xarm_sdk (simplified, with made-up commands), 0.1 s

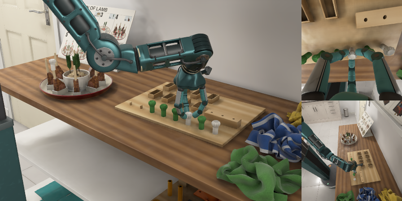R 459 -225 915, 1 0 -100, -56 -83 0, 22, tips 0 -17 153, 18 10 153, -17 10 153. Base. Camera -402 -833 1415, 68 61 -40, 66 -75 -1
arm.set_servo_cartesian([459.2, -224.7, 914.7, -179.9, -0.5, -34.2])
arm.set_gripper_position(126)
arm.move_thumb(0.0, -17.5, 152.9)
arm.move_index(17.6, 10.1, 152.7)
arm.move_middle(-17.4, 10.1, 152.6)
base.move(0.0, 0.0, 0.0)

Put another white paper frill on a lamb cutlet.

arm.set_servo_cartesian([459.1, -224.6, 914.6, -179.9, -0.5, -34.2])
arm.set_gripper_position(27)
arm.move_thumb(0.0, -8.5, 147.9)
arm.move_index(6.6, 4.1, 146.8)
arm.move_middle(-6.4, 4.1, 146.6)
base.move(0.1, 0.0, 0.0)
